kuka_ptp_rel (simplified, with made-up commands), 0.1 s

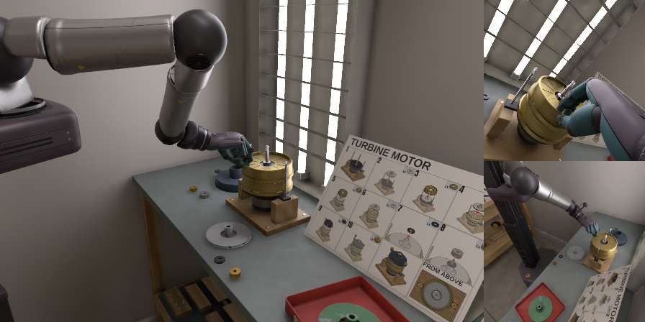R joints 49 88 47 109 8 -79 -48, 582 -125 174, 41 -25 -87, 73 -48 48, 0, tips 15 42 123, 23 55 125, 6 55 125, -10 43 56, -22 41 51. Torso joints 902. Base. Camera -192 -754 572, 72 59 -37, 63 -78 -1

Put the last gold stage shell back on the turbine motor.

PTP_REL {A1 -0.03, A2 0.05, A3 -0.11, A4 -0.08, A5 -0.07, A6 0.04, A7 0.10}
